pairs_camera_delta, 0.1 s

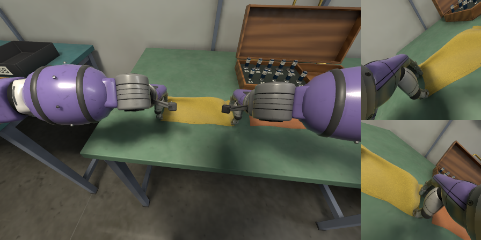R 183 -19 509, 2 54 84, 13 -84 53, 46, tips 16 17 124, 21 78 125, 4 78 125, -12 77 122. L -65 -37 526, 3 54 84, -13 84 -53, 46, tips 16 -17 124, 21 -78 126, 4 -77 126, -13 -78 121. Base. Head 9 49. Camera 389, 0 -66 -75

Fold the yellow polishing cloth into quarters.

R: position x=+1 y=+1 z=+2 rotation rx=+0.1 ry=+0.1 rz=-0.1 grip=+3 thumb thumb_x=-3 thumb_y=-3 thumb_z=+0 index index_x=+0 index_y=+0 index_z=+0 middle middle_x=+0 middle_y=+0 middle_z=+0 ring ring_x=-1 ring_y=+1 ring_z=+1 | L: position x=-1 y=+1 z=+1 rotation rx=+0.1 ry=+0.0 rz=+0.1 grip=+1 thumb thumb_x=-3 thumb_y=+1 thumb_z=+0 index index_x=+0 index_y=-1 index_z=+0 | base forward=+0 left=+0 turn_left=+0.0
